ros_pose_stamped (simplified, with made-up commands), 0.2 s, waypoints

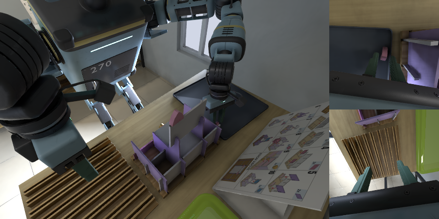R 533 -270 1038, 0 0 -100, 100 0 0, 60. L 564 175 806, 18 -5 -98, -29 -96 -1, 27. Base. Camera 746 -237 1322, -53 43 -73, 66 75 -4
right_pose: {position: {x: 0.5326, y: -0.2696, z: 1.0379}, orientation: {x: 0.706, y: 0.708, z: -0.002, w: 0.000}}
right_gripper: {position: 0.0601}
left_pose: {position: {x: 0.5638, y: 0.1750, z: 0.8062}, orientation: {x: 0.985, y: -0.145, z: 0.096, w: 0.011}}
left_gripper: {position: 0.0268}
base: {forward: 0.0000, left: 0.0000, turn_left: 0.000}

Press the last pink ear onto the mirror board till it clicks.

right_pose: {position: {x: 0.5325, y: -0.2695, z: 1.0380}, orientation: {x: 0.707, y: 0.707, z: -0.002, w: 0.001}}
left_pose: {position: {x: 0.5669, y: 0.1746, z: 0.7942}, orientation: {x: 0.985, y: -0.145, z: 0.097, w: 0.011}}
base: {forward: 0.0001, left: 0.0000, turn_left: 0.000}
